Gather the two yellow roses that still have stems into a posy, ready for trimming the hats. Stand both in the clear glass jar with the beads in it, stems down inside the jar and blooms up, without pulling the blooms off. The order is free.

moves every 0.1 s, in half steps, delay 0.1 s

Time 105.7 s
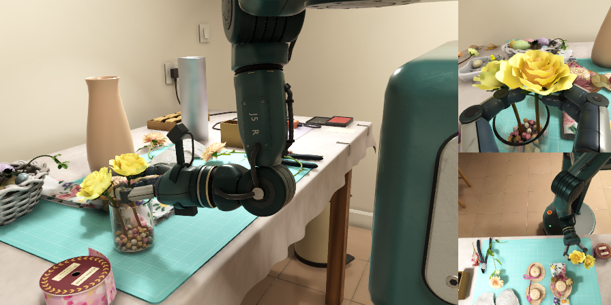C517 R458553389407509536536503593020t500482608i510516609m490516609e509491375

hold
hold
hold
hold
hold
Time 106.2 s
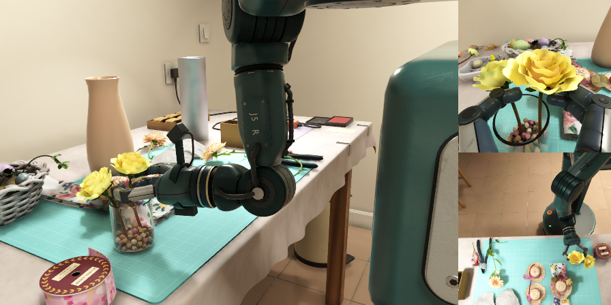C517 R458553389407509536536503593027t500479609i510519609m490520609e509491375

hold
hold
hold
hold
hold
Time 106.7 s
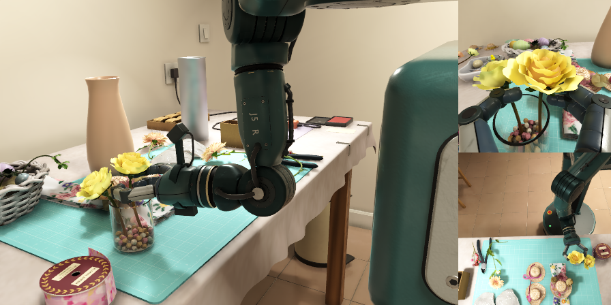C517 R458553389407509536536503593027t500479609i510519609m490520609e509491375

hold
hold
hold
hold
hold
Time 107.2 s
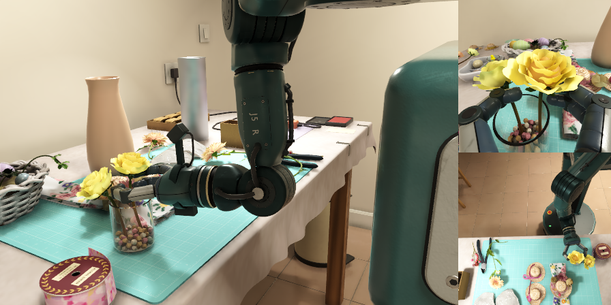C517 R458553389407509536536503593027t500479609i510519609m490520609e509491375

hold
hold
hold
hold
hold
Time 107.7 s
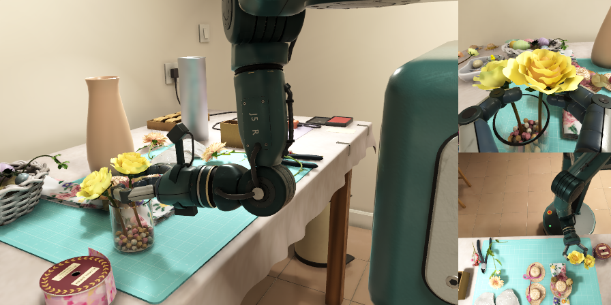C517 R458553389407509536536503593027t500479609i510519609m490520609e509491375

hold
hold
hold
hold
hold
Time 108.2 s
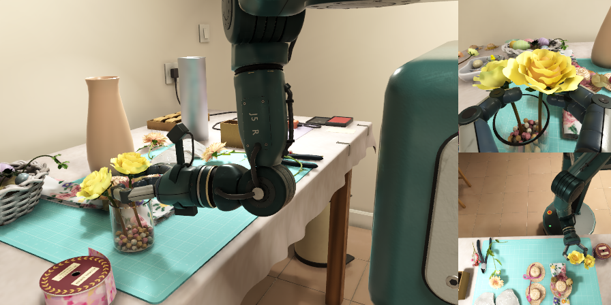C517 R458553389407509536536503593027t500479609i510519609m490520609e509491375

hold
hold
hold
hold
hold
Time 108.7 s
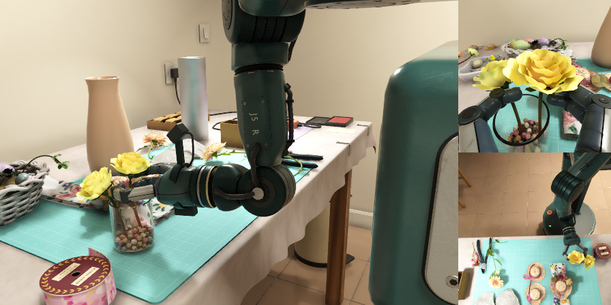C517 R458553389407509536536503593027t500479609i510519609m490520609e509491375

R513496495t500497500i500504500m500504500
R527492489t500493500i500508500m500508500
R542488486e536496524
R555482481t500498500i500502500m500502500
R568470477497498493500t500493502i500508503m500508503
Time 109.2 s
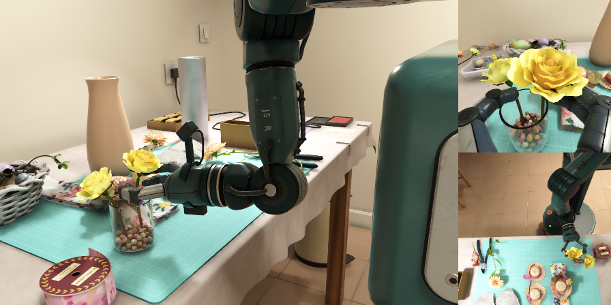C517 R463551387407509536536503593037t500474609i510525609m490525609e514490378

R575458474495498485500t500497501i500502500m500502500
R569450473492498480500t500493503i500510506m500509506
R558450477490498478500t500494504m500507505
R544458482492498478500t500488511i500515512m500515512
R533468486493498482500t500483511i500516509m500516509
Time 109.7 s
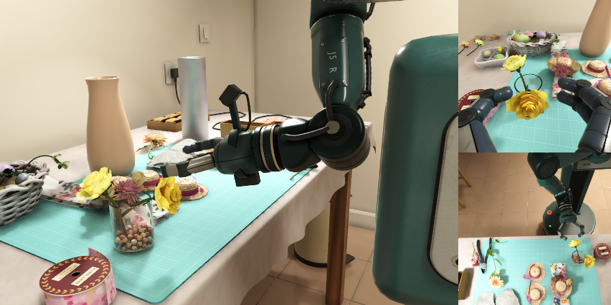C517 R481541381409524535537503593053t500467612i510534614m490534614e536475385

R518482491496498491500t500477508i500524506m500524506
Rt500480503i500515503m500515503
R502500498t500486500i500509501m500509501
Ri500504500m500504500
Ri500503499
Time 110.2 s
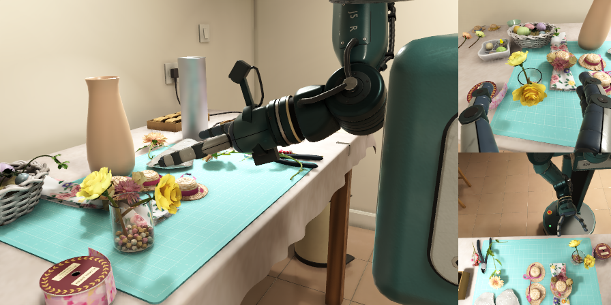C517 R485537379411533533536504593106t500439623i510560624m490560624e542467385

hold
hold
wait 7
R497518493502494498500t500505500i500495500m500495500
R494538489503490496500t500509500i500490500m500491500
R488546489503488496500t500511500i500488500m500489500
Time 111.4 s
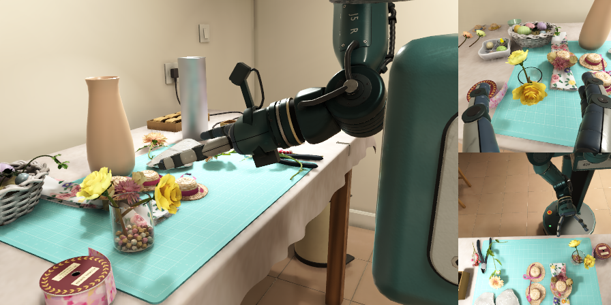C517 R485539379411533532534503594106t500438623i510562623m490561624e541468385

R481546494503490496500t500505500i500499500m500501499
R472544498503494496500t500503501i500498501m500499501
R467538503t500502500i500496500m500497500
R471528504t500501499i500496499m500496499
R479518504500500500500t500502499i500497499m500498499
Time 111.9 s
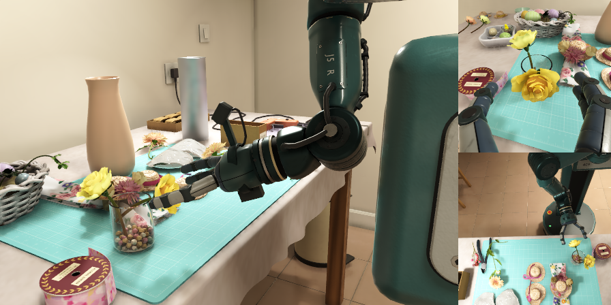C517 R478551378410534526527500596092t500447623i510552624m490554624e532478385

R491508502t500502499i500497499m500497499
Rt500503500i500497500m500496500
Rt500503500
Ri500497501
Rt500504501i500495501m500497501
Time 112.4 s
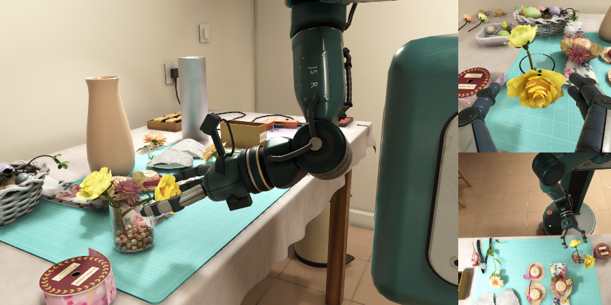C517 R475554378410534526527500596083t500451622i510547623m490548623e528480384

Rt500503500i500495500m500495500
Rt500503500i500496500
Rt500503500i500496500
Rt500503500i500495500m500496500
Rm500495500
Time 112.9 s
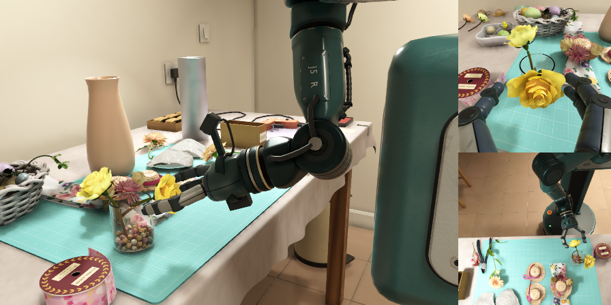C517 R475554378410534526527500596073t500455623i510542623m490543623e528480384

Rt500503500i500496500m500495500
Rt500503500i500495500m500495500
Rt500504500i500495500m500495500
Ri500495500m500495500
Rt500504500i500495500m500495500
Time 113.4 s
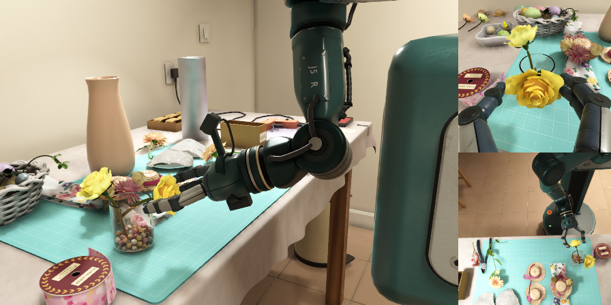C517 R475554378410534526527500596063t500459623i510535623m490537623e528480384

Rt500498500i500495500m500501500
Ri500495500m500501500
Ri500495500
Ri500495500
Rt500506500i500499500m500497500
